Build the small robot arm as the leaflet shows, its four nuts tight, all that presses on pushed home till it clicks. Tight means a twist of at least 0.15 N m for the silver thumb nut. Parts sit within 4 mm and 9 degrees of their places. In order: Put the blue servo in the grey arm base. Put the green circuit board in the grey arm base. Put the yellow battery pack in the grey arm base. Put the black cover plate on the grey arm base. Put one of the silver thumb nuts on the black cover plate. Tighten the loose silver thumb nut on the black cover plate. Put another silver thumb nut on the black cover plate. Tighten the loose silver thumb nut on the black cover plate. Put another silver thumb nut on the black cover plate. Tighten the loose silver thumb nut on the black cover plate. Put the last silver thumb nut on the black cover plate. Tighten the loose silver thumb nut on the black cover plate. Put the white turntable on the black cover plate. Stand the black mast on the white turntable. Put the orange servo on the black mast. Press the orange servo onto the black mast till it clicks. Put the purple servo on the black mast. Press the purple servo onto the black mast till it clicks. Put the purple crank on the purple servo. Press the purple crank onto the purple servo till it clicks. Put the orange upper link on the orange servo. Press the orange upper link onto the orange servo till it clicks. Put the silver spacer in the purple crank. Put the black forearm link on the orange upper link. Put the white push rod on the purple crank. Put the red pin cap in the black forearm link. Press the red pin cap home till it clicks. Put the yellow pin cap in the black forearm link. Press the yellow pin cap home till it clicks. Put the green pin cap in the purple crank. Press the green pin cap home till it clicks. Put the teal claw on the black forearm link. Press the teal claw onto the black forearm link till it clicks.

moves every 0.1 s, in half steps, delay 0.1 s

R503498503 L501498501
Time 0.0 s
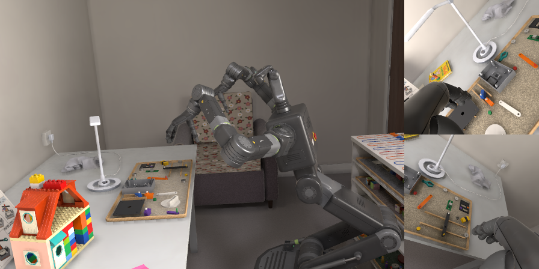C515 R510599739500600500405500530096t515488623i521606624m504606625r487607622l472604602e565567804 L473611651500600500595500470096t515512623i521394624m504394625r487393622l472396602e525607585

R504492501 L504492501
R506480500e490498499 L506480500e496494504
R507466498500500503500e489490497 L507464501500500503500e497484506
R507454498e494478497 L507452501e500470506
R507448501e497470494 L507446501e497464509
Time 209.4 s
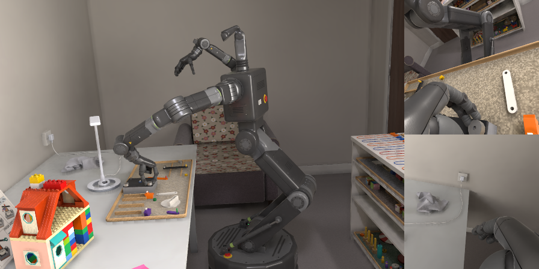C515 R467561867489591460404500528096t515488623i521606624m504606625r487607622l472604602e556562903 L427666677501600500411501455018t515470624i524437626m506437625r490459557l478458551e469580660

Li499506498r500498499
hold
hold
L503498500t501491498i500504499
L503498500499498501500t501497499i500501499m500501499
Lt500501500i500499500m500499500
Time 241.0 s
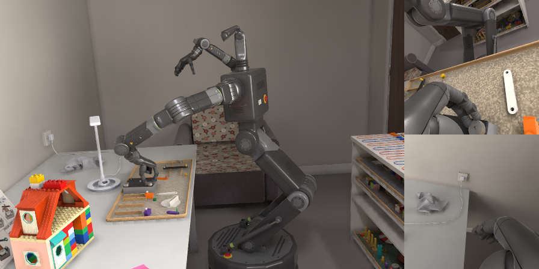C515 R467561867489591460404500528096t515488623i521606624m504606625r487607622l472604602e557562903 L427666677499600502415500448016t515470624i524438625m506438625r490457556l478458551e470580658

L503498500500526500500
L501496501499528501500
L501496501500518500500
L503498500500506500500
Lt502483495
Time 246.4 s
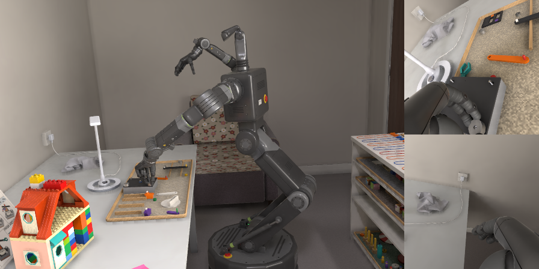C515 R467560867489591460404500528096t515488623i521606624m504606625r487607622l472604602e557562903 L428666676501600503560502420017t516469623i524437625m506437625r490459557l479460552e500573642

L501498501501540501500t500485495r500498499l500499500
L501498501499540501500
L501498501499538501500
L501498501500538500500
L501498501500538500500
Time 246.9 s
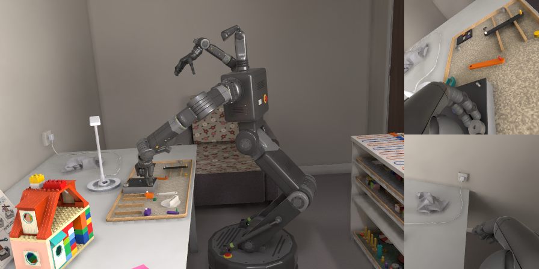C515 R467560867489591460404500528096t515488623i521606624m504606625r487607622l472604602e557562903 L427666676501600503529503404016t516468624i524437625m506437625r490457556l478458551e494575644

L501498501501538501500
L501496501501538501500
L501498501500538500500
L503498503500530500500
L503498503499520501500
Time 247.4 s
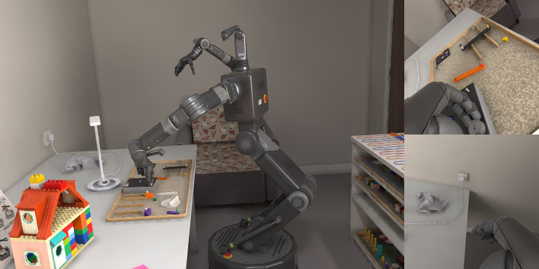C515 R467561867489591460404500528096t515488623i521606624m504606625r487607622l472604602e557562903 L427666676502600504496504400016t516469624i524437625m506438625r490457556l478458551e486577648

L501496501499514501500
L501496501500514500500
L501498501500512500500
L501498501500514500500
L503496500500522500500
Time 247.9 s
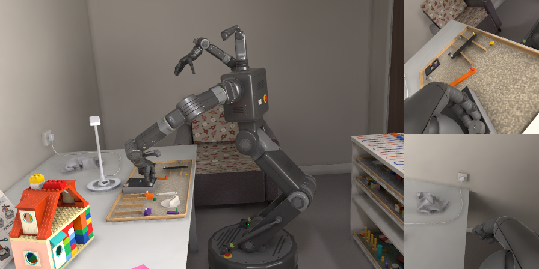C515 R467561867489591460404500528096t515488623i521606624m504606625r487607622l472604602e557562903 L427666677502600504482504402016t516469624i524437625m506438625r490457556l478458551e483578649

L503498500501532501500
L501498501501538501500
L503496503499538501500t499485495e469502518
L503498503499538501500
L503498500501540501500
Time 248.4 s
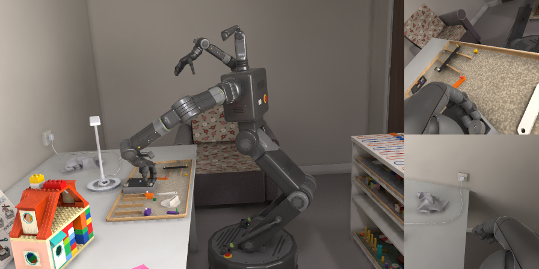C515 R467561867489591460404500528096t515488623i521606624m504606625r487607622l472604602e557562903 L427666677502600504456504410016t516469624i524437625m506438625r490457556l478458551e477579653

L503498500500540500500
L503496500500538500500
L501498501500494500500
Lt497485495
L503496500
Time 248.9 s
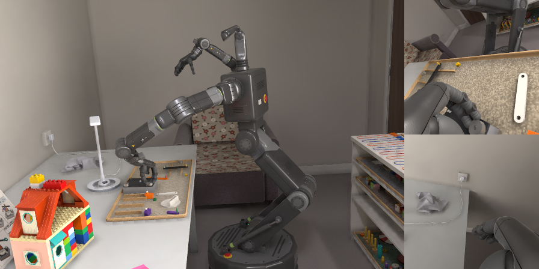C515 R467561867489591460404500528096t515488623i521606624m504606625r487607622l472604602e557562903 L427666677502600504436504424016t517469624i524437625m506439625r490457556l478458551e473580656

hold
hold
L501498501496500502500t499489496i499506498m500506497
L503498503493498504500t499496499i500502499m500502499
L503498503493498504500t500501500i500499500m500499500
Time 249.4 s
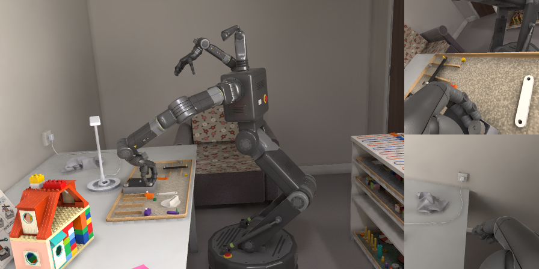C515 R467561867489591460404500528096t515488623i521606624m504606625r487607622l472604602e557562903 L427666677502600504440504420016t515469624i524437625m506438625r490457556l478458551e474580655

L501498501497494503500t500501500i500498500m500499500
L499498501499474499500t500501500i500498500m500498500
L501498501500456497500t500502500i500497500m500498500
L501498501499464499500t500506500i500495500m500493500r500501501l500501501
Lt500506500i500495500m500493500r500501502l500500503
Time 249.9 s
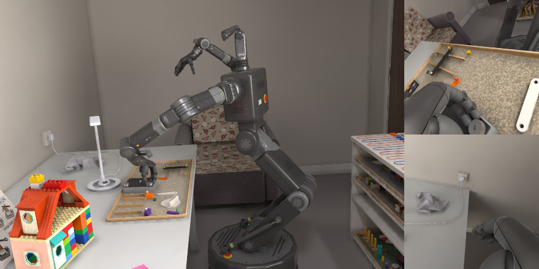C515 R467561867489591460404500528096t515488623i521606624m504606625r487607622l472604602e557562903 L427666677501600500451500413021t515471624i524435625m505436625r490457556l478458551e477579653

Lm501494500r500502506l500501504
Li500498500r500501504
Lt500495501i499503501m501505500r500502508l501502506
Lt500496500m500505500
Lt500495500i500504500m500505500
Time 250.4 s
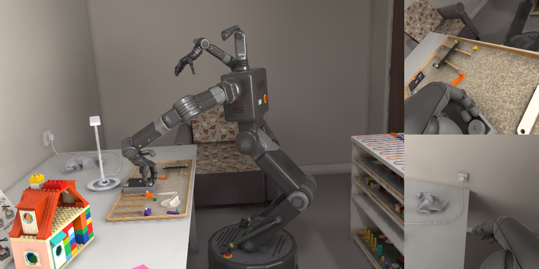C515 R467561867489591460404500528096t515488623i521606624m504606625r487607622l472604602e557562903 L427666677501600499461500408032t515477624i524430625m506429625r490459562l478460556e479579652

Lt500495500i500506500m500505500r500500501
Lt500497500i500506500m500505500
Lt500496500i500506500m500505500
Lt500495499i500503499m500502499
Lt501484495i499507497m499506497r500500498l500500498
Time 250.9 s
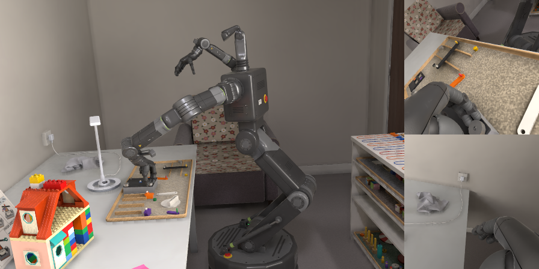C515 R467561867489591460404500528096t515488623i521606624m504606625r487607622l472604602e557562903 L427666677501600499461500408020t515472625i524437626m506437626r490460566l479461560e479579652

Lt502474490i498512495m499511494r500500497l501500497
Lt503473489i497513495m499513494r500500497
Li497514495m500513494r500500497l501499497
Lt504474490r500500497
Lr500500497l500500498
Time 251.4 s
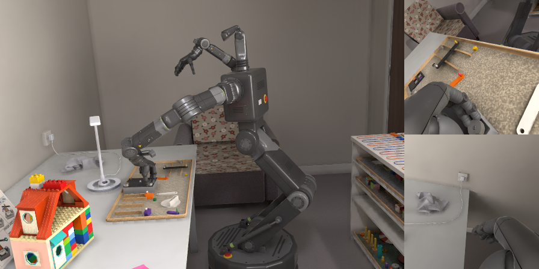C515 R467560867489591460404500528096t515488623i521606624m504606625r487607622l472604602e557562903 L427666677501600499461500408016t514469624i524437625m506437625r490460562l479460556e479579652

Lr500500497l500500498
hold
Lr500499497l500499498
L501496501501506501500
L501496501501514501500
L500496503500518500500r499499499l500499499
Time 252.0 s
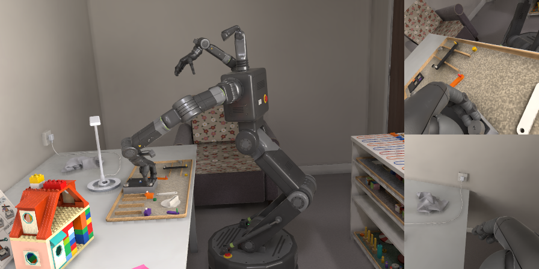C515 R467560867489591460404500528096t515488623i521606624m504606625r487607622l472604602e557562903 L427666677500600500458500409016t515469624i524438625m506437625r491459557l479459552e479579652

L500496503499516499500
L501496501500516500500
L501496501500516500500m499512495r500499499l500500499
L501496501500518500500
L501496501500518500500
